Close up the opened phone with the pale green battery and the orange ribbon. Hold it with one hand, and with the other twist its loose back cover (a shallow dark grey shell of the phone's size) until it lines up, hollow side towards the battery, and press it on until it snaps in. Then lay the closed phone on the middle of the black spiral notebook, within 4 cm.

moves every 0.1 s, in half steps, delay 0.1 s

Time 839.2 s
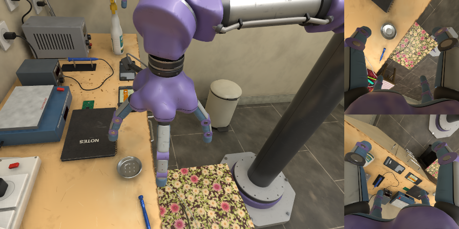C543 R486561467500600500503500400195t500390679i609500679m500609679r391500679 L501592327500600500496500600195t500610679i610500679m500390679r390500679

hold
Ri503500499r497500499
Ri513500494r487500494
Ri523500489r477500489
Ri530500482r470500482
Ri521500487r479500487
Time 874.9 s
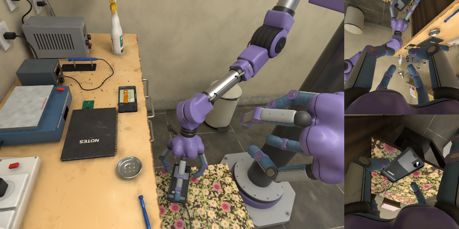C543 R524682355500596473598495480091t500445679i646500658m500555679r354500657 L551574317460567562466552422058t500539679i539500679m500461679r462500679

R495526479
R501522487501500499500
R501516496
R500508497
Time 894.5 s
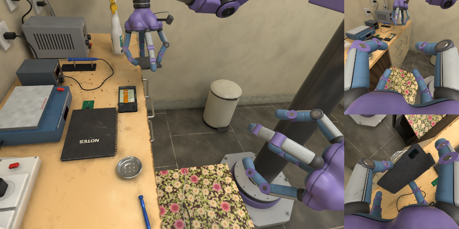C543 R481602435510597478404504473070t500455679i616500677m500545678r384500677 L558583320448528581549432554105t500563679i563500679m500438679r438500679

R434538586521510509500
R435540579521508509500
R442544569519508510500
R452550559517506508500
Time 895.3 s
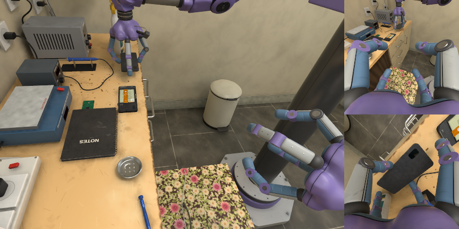C543 R460621462501600499401501484070t500455679i616500677m500545678r384500677 L558583320448528581549432554105t500563679i563500679m500438679r438500679

R500530497
R500518497
R501508499
hold
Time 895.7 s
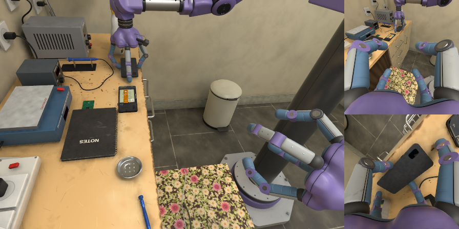C543 R460627462500600500401500484070t500455679i616500677m500545678r384500677 L558583320449528581549432554105t500563679i563500679m500438679r438500679

hold
hold
Rt500509497m499488496
Rt500501500m500499500
Rt500498500m500502500
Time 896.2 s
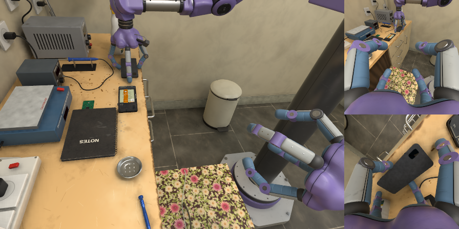C543 R460626462500600500401500484071t500455679i616500677m500546678r384500677 L558583320449528581549432554105t500563679i563500679m500438679r438500679

Rt500496500m500503500
Rt500493500i508500496m500506500r491500496
Rt500493500i517500491m500507500r483500491
Rt500493500i517500490m500507500r483500490
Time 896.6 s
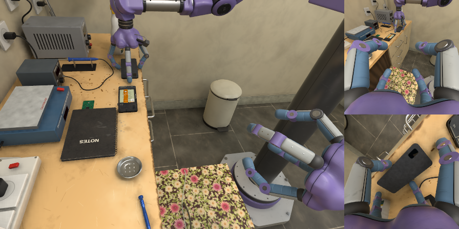C543 R460627462500600500401500484083t500448679i624500673m500551678r375500673 L558583320449528581549432554105t500563679i563500679m500438679r438500679

Ri516500489m500506501r485500489
Ri514500490r486500490
Rt500501500i511500491m500499500r489500491
Rt500506499i503500498m500493499r497500498
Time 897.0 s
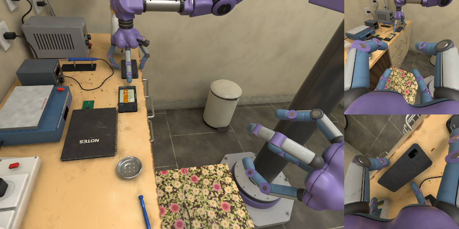C543 R460626462500600500401500484090t500444679i643500660m500554678r357500660 L558583320449528581549432554105t500563679i563500679m500438679r438500679

Rt500509498i493500506m500488497r508500506
R500498500t500508499i492500506r508500506
R499492499t500497501i504500496m500505501r495500496
R499480499i508500493m500509503
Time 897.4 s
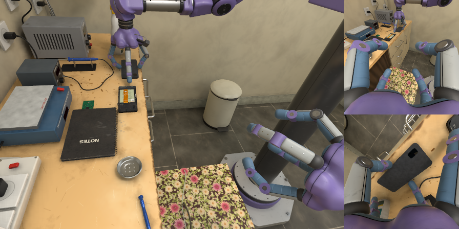C543 R460626462500600500401500484074t500452678i639500664m500545676r361500663 L558583320449528581549432554105t500563679i563500679m500438679r438500679

R500468497
R503458489
R504454470
R506458442
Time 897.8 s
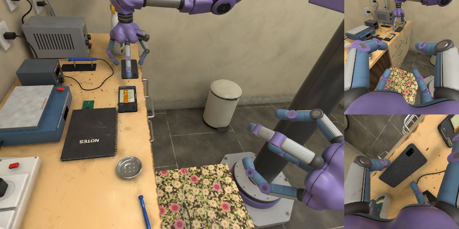C543 R460618459500600500401500484086t500447679i646500658m500553679r354500657 L558583320449528581549432554105t500563679i563500679m500438679r438500679

R509468409
R513478388
R513484379
R514490378
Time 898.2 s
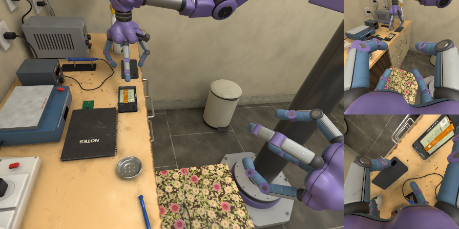C543 R462613438500600500401500484086t500447679i646500658m500553679r354500657 L558583320449528581549432554105t500563679i563500679m500438679r438500679

R514496378
R513500385
R512502398
R510504421
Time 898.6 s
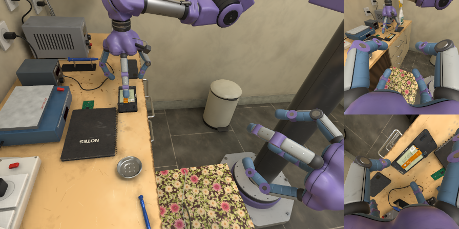C543 R465612414500600500401500484086t500447679i646500658m500553679r354500657 L558583320449528581549432554105t500563679i563500679m500438679r438500679

R506508448
R502508472
R501506490
R500504497
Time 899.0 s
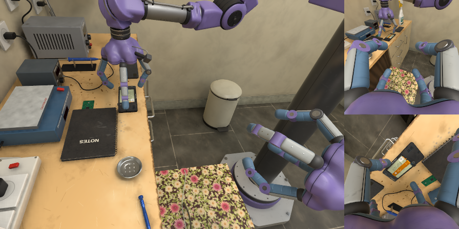C543 R466614406500600500401500484086t500447679i646500658m500553679r354500657 L558583320449528581549432554105t500563679i563500679m500438679r438500679

hold
hold
hold
R501506501
R501514501500498500500
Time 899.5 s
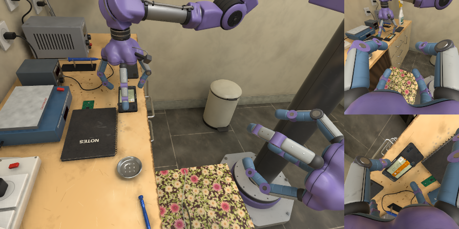C543 R466615406500600500401500483086t500447679i646500658m500553679r354500657 L558583320449528581549432554105t500563679i563500679m500438679r438500679

R501526501
R500532500
R500538500
R500538500
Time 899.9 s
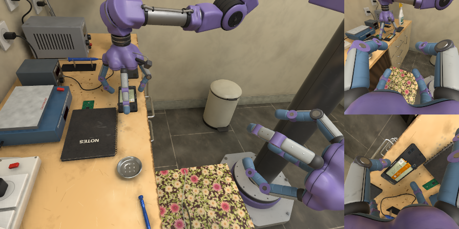C543 R466622406501600500402501483086t500447679i646500658m500553679r354500657 L558583320449528581549432554105t500563679i563500679m500438679r438500679

R501532499
R500522500
R500512500
R500506500
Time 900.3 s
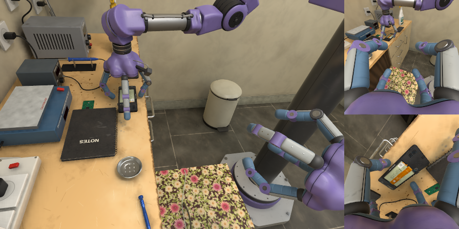C543 R466626406500600500402500483086t500447679i646500658m500553679r354500657 L558583320449528581549432554105t500563679i563500679m500438679r438500679

hold
hold
R500500500t500505500m500494500
Rt500511500m500488500
Rt500511500m500487500
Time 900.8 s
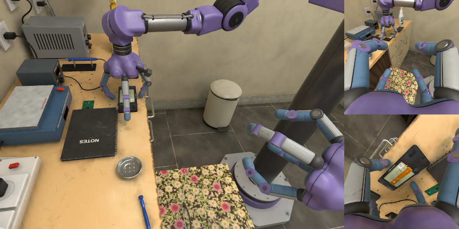C543 R466626406500600500402500483080t500450679i646500658m500550679r354500657 L558583320449528581549432554105t500563679i563500679m500438679r438500679

Rt500512500m500487500
Rt500511500m500487499
Rt500500499m500494499
Rt500506498i498500502m500489496r502500502
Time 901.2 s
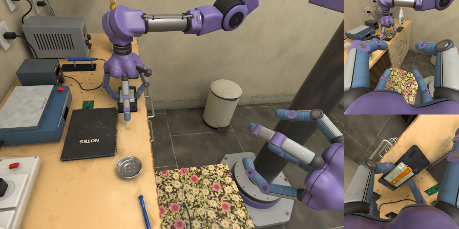C543 R466626406500600500402500483052t500464679i646500658m500536679r354500657 L558583320449528581549432554105t500563679i563500679m500438679r438500679

Rt500507498i493500505m500489496r504500504
Rt500508498i492500506m500489496r506500505
Rt500509497i492500506m500488495r506500505
Ri494500504m500486494r505500504
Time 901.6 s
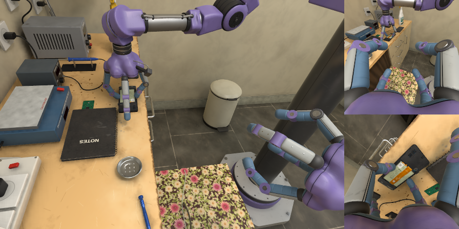C543 R466626406500600500402500483051t500464679i639500663m500535679r359500662 L558583320449528581549432554105t500563679i563500679m500438679r438500679

Rt500510496i494500504m500485494r506500505
Rt500511495i494500504m500484493r506500504
Rt500512495i495500503m500483492r504500503
Rt500513495i495500504m500481492r502500502
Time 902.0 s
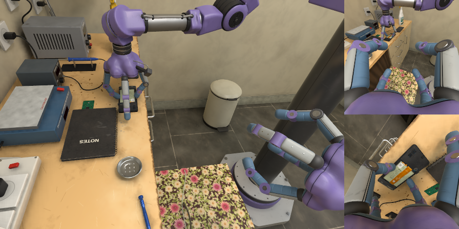C543 R466626406500600500402500483051t500464679i631500668m500535679r366500668 L558583320449528581549432554105t500563679i563500679m500438679r438500679

R500500500i495500503m500480491r505500503
R500494500t500514494i494500504m500479491r502500501
R500482500t500515494i493500504m500478490
R499476501t500516493i494500503m500477489r496500497
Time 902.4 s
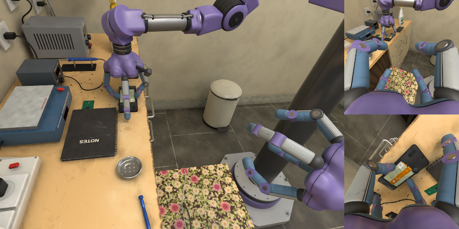C543 R466624406500600500402500483051t500464679i624500673m500535679r374500673 L558583320449528581549432554105t500563679i563500679m500438679r438500679

R500478500i495500503m500476488r496500497
R500484500t500517492i496500502m500475488
Ri496500502r496500497
hold
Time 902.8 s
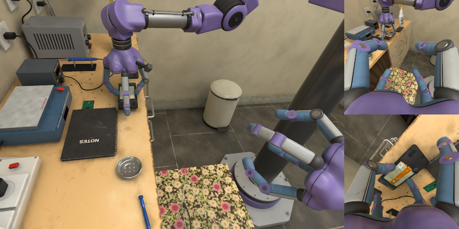C543 R466621406500600500402500483051t500464679i619500676m500535679r375500674 L558583320449528581549432554105t500563679i563500679m500438679r438500679

hold
R503492500
R508482500
R523466497494498497500
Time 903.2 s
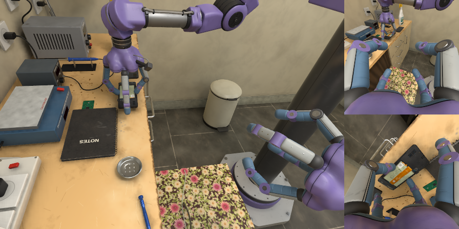C543 R467619406500600500402500483051t500464679i617500677m500535679r376500674 L558583320449528581549432554105t500563679i563500679m500438679r438500679

R535454492486498495500
R549448486474496489500
R560446480466494487500
R573446473457492481500
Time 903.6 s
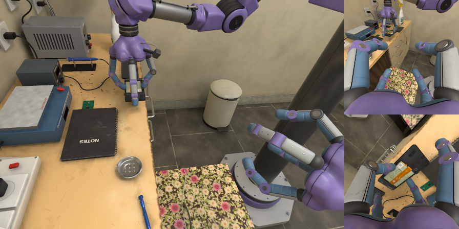C543 R477609403505598483402502480051t500464679i617500677m500535679r376500674 L558583320449528581549432554105t500563679i563500679m500438679r438500679

R581446464450492477500
R584450459446490476500
R582456454446490476500
R578464453446492476500
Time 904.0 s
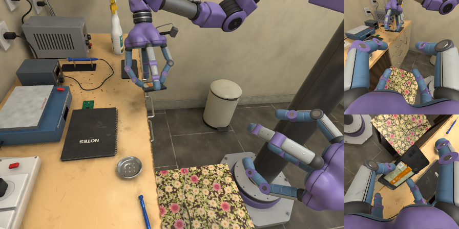C543 R494598393521584451404507472051t500464679i617500677m500535679r376500674 L558583320449528581549432554105t500563679i563500679m500438679r438500679

R575470450447492477500
R575474447446490479500
R577480440444490477500 L499500501
R576486435443492476500 L495502509
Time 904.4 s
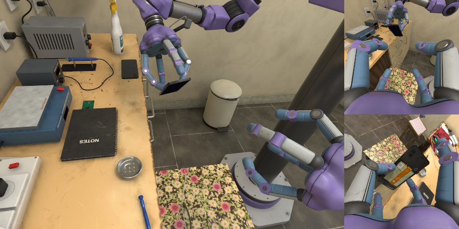C543 R513591379537552423408509461051t500464679i617500677m500535679r376500674 L558583320449528581549432554105t500563679i563500679m500438679r438500679

R575492430443492476500 L490502516
R573498426444492477500 L484504529
R572502422444492477500 L477506539
R570508418446492479500 L475506543
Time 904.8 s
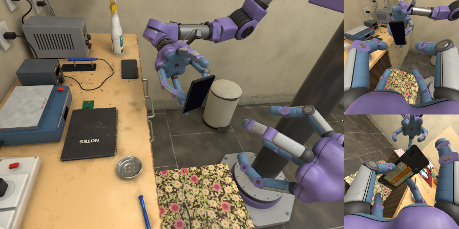C543 R527590365547517413412507454051t500464679i617500677m500535679r376500674 L555584326449528581549432554105t500563679i563500679m500438679r438500679

R569514416447492480500 L477506539
R561514425454492481500 L484504529
R548512438463494484500 L490502519
R533508454474496489500 L495502509
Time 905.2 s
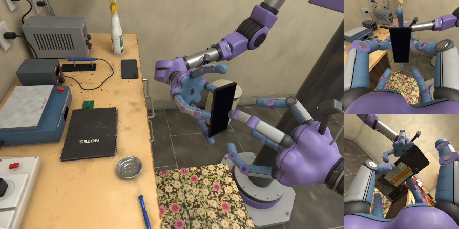C543 R539591349551480416415502448051t500464679i617500677m500535679r376500674 L551585332449528581549432554105t500563679i563500679m500438679r438500679

R523506470484498493500
R511502486493498499500 L500500500
hold
R500500500500500500500
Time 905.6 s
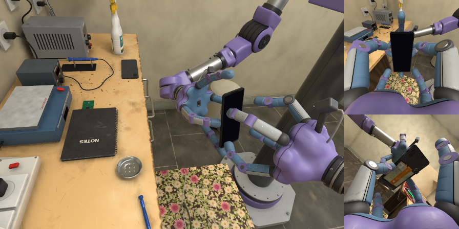C543 R543592345552472419416499446051t500464679i617500677m500535679r376500674 L551585333449528581549432554105t500563679i563500679m500438679r438500679

hold
hold
L496502507
L492504514
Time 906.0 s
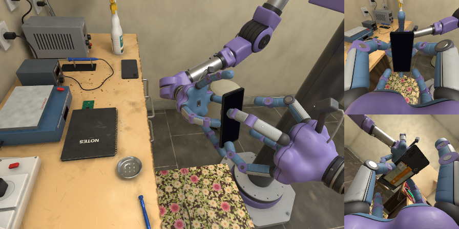C543 R543592345551472419415500447051t500464679i617500677m500535679r376500674 L551585333449528581549432554105t500563679i563500679m500438679r438500679

L486506520
L485506522
L485504522
L490504516
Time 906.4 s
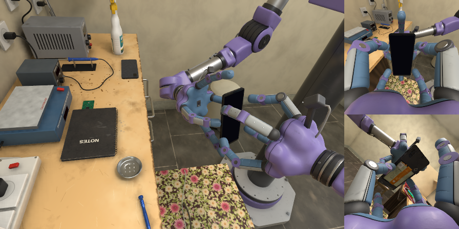C543 R543592345551472419415500447051t500464679i617500677m500535679r376500674 L548587338449528581549432554105t500563679i563500679m500438679r438500679

L495502511
L496502507
hold
hold
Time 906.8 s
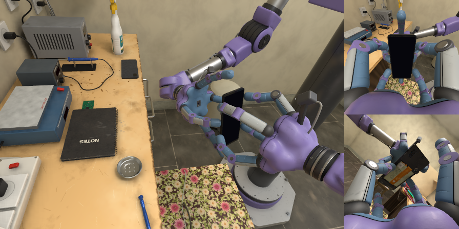C543 R543592345551472419415500447051t500464679i617500677m500535679r376500674 L547587339449528581549432554105t500563679i563500679m500438679r438500679

L500500500t500494500i494500500m500506500r506500500
Lt500488500i488500500m500512500r512500500
Lt500501500i488500500m500512500r512500500
Lt500498499i498500499m500503499r503500499
Lt500492499i492501498m499509498r510499498
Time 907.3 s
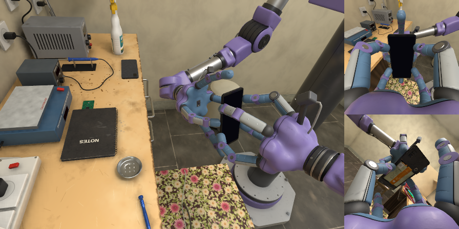C543 R542592346551472419415500447051t500464679i617500677m500535679r376500674 L547587339449528581549432554093t500558679i554499679m501445679r444501679

L500500500t500490498i491501497m499510497r511498497
Lt500492498i490501498m499511497r512498497
L501500499t500492498i489501498m499512497r513498497
Lt500491498i488502497m498513497r514498497
L500500500i487503497m497514497r514497497
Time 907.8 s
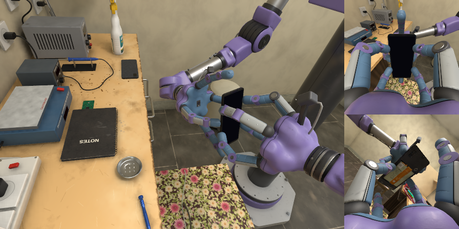C543 R543592345551472419415500447051t500464679i617500677m500535679r376500674 L547587339448528581549432554087t500554678i553497678m503447678r447504679

Lt500490497i486503496m497514496r515497496
Lt500489497i485503496m497515496r516496495
Rt500513494i502500499m500479490r497500498 Lt500488497i484503496m497516496r517496495
Rt500500497i513500493m500495495r486500491 Li483504495m496517495r518496495
Rt500485500i524500485m501514499r479500485 Lt500487497i483505495m495518495r519495495
Rt500481501i523500485m501521500r482500487 Lt500486496i482505494m495519494r520495494
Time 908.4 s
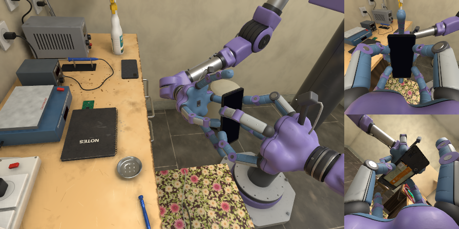C543 R543592345551472419415500447052t500463677i625500673m499535678r371500671 L547587339449528581549432554084t500553678i551494678m505449678r448506678

Rt500483502i517500488m501521502r491500493 Lt500486496i481506494m495520494r520494494
Rm500511501r495500496 Li480507493m495521493r521494493
Rt500498500r496500496
hold
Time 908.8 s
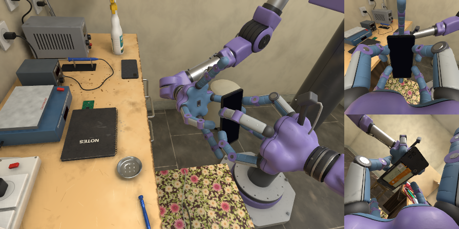C543 R543592345551472419415500447092t500444679i645500658m500556679r357500660 L547587339449528581549432554081t500551678i550492678m506451678r449506678

Rr496500496
Rr497500497
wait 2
R495502509r497500497 Lt500488496i483508495m493516495r518493494
R486506520 Lt500489497i485508496m493514496r517493495
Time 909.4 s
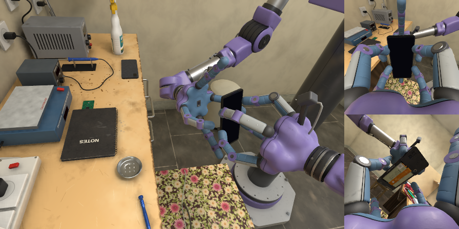C543 R543592346551472419415500447092t500444679i645500659m500556679r359500662 L547587339449528581549432554080t500551678i550492677m507451677r449506678

R475508540504500501500r497500497 Lt500490497i486508496m493513496r515494495
R467508557510502504500r494500495 Lt500491498i487508497m493512497r514494496
R456502577519504507500 Li488508497m493511497
R450498590527504509500r495500496 Lt500492498r513494496
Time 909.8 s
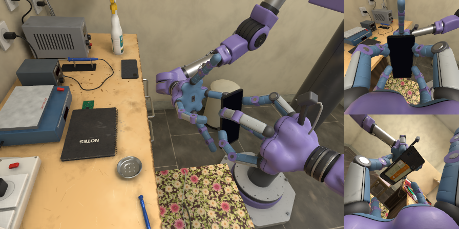C543 R536593357551480416415502448092t500444679i645500659m500556679r357500660 L547587339449528581549432554080t500551678i550492678m507451677r449506678

R448490597531504513500r497500497 Li489508497m493510497
R450486599534504513500
R447486599539506515500
R443488600540506516500 Lr512494497
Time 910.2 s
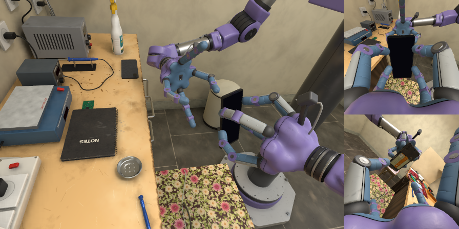C543 R526592375549503413413506451092t500444679i645500659m500556679r354500658 L547587339449528581549432554080t500551678i550492678m507451677r449506678

R441492602540506516500 Lt500493498i490508497
R439496602540506516500
R437500600543508516500
R436502599544508517500
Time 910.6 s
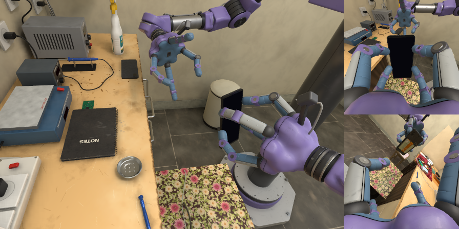C543 R513592397543535416410509458092t500444679i645500659m500556679r354500657 L547587339449528581549432554080t500551678i550492678m507451677r448506678

R436506596544506517500
R433510593544506517500
R431514589544506517500
R431518589544508517500
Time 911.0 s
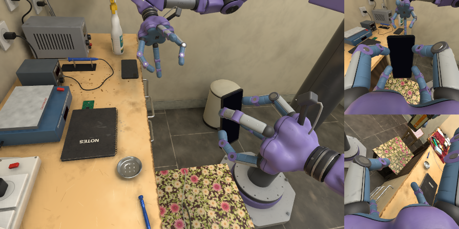C543 R499595418532564431407510466092t500444679i645500659m500556679r354500657 L547587339449528581549432554080t500551678i550492678m507451677r448506678

R430524588546508519500
R428528586546506519500
R427532582547506517500
R427538577547508517500
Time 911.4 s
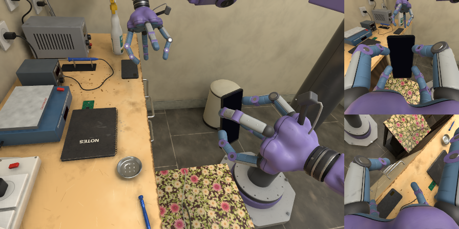C543 R483600438520587454404508473092t500444679i645500659m500556679r354500657 L547587339449528581549432555080t500551678i550492678m507451677r448506678

R429542571546508519500
R432542565544506517500
R436542561540506516500
R445542552536506515500
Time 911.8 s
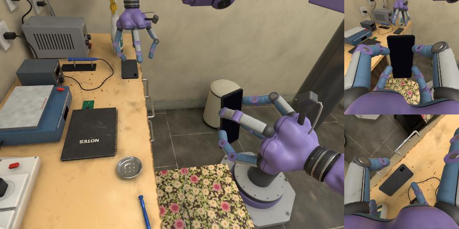C543 R468609454508598483402504480092t500444679i645500659m500556679r354500657 L547587339448528581549432555080t500551678i550492678m507451677r448506678

R460536536527504512500
R475526520519502510500
R489516509
R499510501
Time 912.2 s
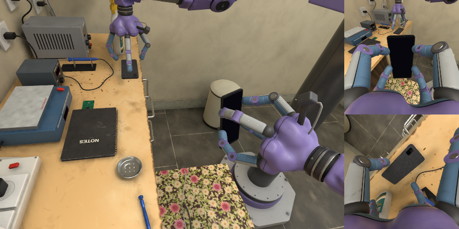C543 R460615462501600499401501483092t500444679i645500659m500556679r354500657 L547587339449528581549432555080t500551678i550492678m507451677r448506678

R500506497
hold
hold
hold
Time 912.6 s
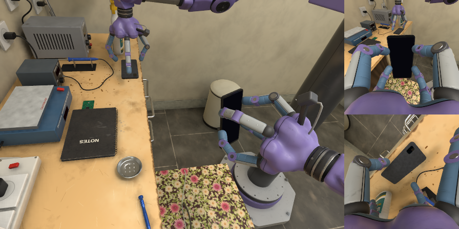C543 R460616462500600500401500483092t500444679i645500659m500556679r354500657 L547587339449528581549432554080t500551678i550492678m507451677r448506678

R501506499
R500516500500498500500
R499528499
R497534497500498500500
R499536499500498500500
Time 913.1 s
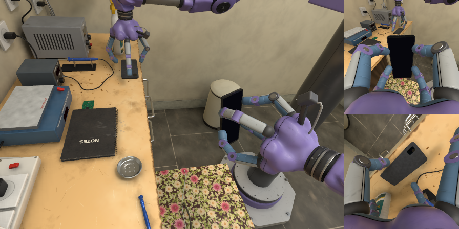C543 R460620462500600500402500482092t500444679i645500659m500556679r354500657 L547587339449528581549432555080t500551678i550492678m507451677r448506678

R500530500
R500522500
R500512500
R500504500
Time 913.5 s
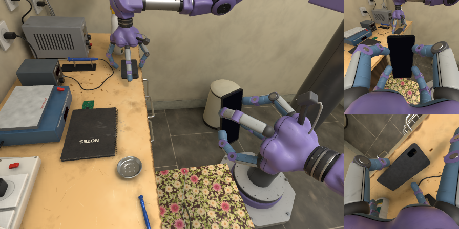C543 R460626462500600500402500482092t500444679i645500659m500556679r354500657 L547587339449528581549432555080t500551678i550492678m507451677r448506678

hold
Rt500506500m500493500
Rt500512500m500487500
Rt500512500m500487500
